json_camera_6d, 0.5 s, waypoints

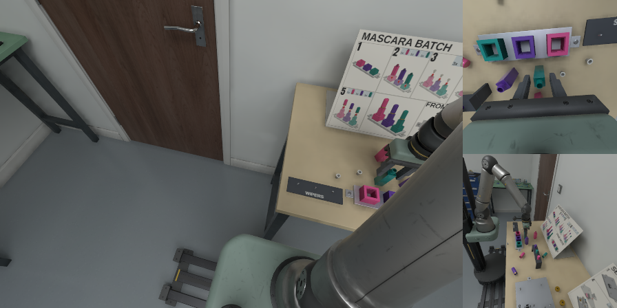R 443 54 611, 0 53 85, -97 -21 13, 40. Base. Camera 1458, 0 -53 -85
{"arm": {"position": [0.443, 0.054, 0.611], "rotation": [-0.247, 0.822, -0.513, -0.969, -0.208, 0.132], "gripper": 0.040}, "base": [0.000, 0.000, 0.000]}

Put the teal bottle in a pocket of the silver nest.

{"arm": {"position": [0.447, 0.051, 0.600], "rotation": [-0.247, 0.822, -0.513, -0.969, -0.209, 0.132], "gripper": 0.014}, "base": [0.000, 0.000, 0.000]}
